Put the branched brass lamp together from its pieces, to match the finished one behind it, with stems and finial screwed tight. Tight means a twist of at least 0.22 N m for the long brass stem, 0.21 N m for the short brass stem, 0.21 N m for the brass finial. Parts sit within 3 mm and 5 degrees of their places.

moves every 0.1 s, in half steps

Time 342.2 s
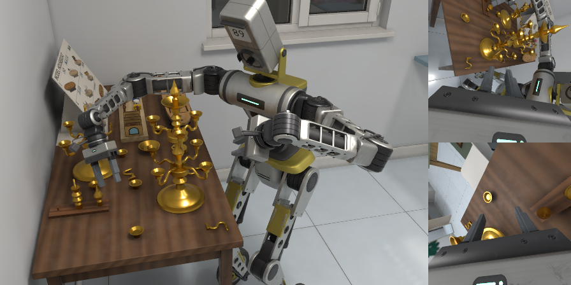C530 R416707542530583453415545526063e425659636 L514653510449561561515436575024e604651498

R545534453469440530500
R547538453467440530500e505526473
R547542453467440530500
R545544455469444530500
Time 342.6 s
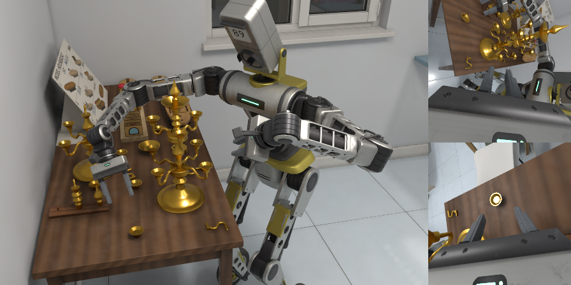C530 R426716532534578448406525476063e426666630 L514653510449561561515436575024e604651498

R541544455471450529500
R534544464475460525500
R525538473480472516500
R516528482489486509500
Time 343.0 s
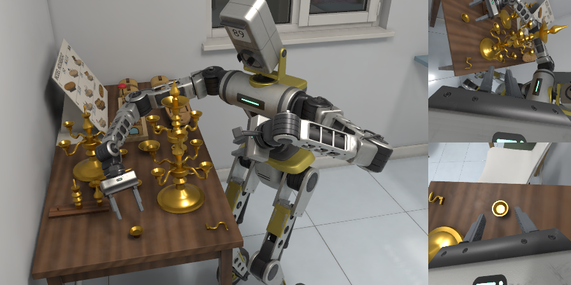C530 R434725524537575445416502446063e428673625 L514653510449561561515436575024e604651498

R507518491
hold
R500502500
hold
hold
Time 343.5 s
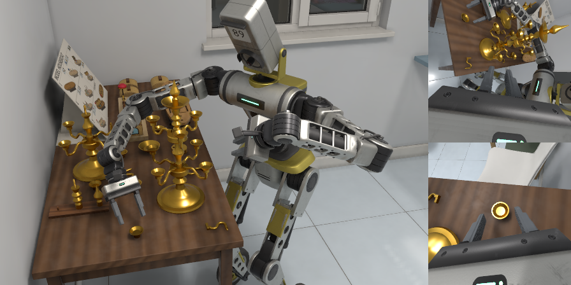C530 R435727523537574444417500444063e429674624 L514653510449561561515436575024e604651498

R505510491500498500497
R508522485
R512532483
R514536482
